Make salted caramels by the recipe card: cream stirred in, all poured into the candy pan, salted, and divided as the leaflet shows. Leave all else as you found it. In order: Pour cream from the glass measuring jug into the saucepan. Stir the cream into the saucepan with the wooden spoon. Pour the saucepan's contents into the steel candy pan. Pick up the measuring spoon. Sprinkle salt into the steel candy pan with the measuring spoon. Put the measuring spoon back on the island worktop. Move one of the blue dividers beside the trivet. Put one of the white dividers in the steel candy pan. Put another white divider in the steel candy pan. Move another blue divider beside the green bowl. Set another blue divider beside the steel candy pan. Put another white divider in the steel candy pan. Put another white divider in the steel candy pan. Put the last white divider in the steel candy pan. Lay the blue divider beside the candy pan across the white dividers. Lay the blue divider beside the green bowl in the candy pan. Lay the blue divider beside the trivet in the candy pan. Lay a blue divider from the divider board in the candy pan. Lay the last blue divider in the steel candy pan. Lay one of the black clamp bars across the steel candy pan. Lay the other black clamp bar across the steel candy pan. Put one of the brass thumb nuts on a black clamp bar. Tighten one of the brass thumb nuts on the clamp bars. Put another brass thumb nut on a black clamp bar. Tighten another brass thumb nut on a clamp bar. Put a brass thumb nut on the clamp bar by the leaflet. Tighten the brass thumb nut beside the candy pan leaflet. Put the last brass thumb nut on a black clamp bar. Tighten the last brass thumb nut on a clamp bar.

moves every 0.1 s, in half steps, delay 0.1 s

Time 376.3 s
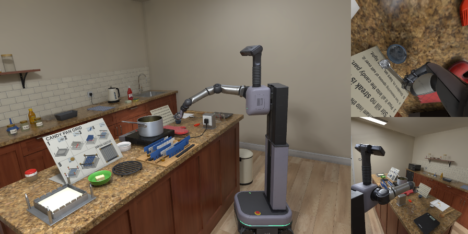C515 R488641794412523541517597481000t512534604i520542605m506543605r492536547e590582788

R505484507444506520500
R503484506444504520500
R504482504446504520500
R503482506446504520500
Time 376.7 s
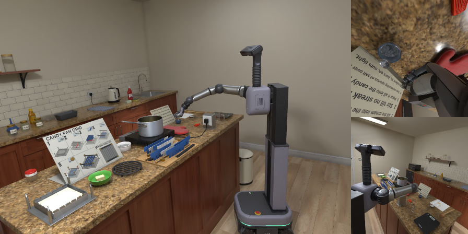C515 R488639795410526536505585448000t512534604i520542605m506543605r492536547e596585798

R505482507446506520500
R505486507446506520500
R505490507448506519500
R503496508450506517500
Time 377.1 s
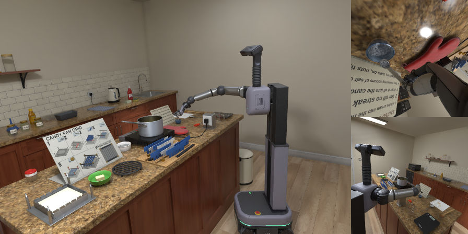C515 R488636797408527530493563422000t512534604i520542605m506543605r492536547e601591804

R503508510458506514500
R503522512465506508500
R503530510471506507500
R501532510473506505500
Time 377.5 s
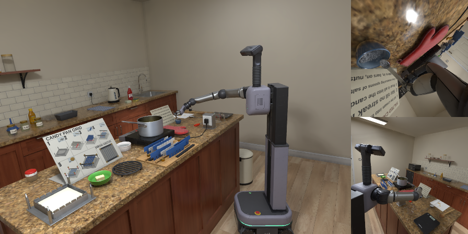C515 R489638799407527526485538409000t512534604i520542605m506543605r492536547e604600807

R503528512479504504500
R505522513484502502500
R509514513
R509506511500500498500
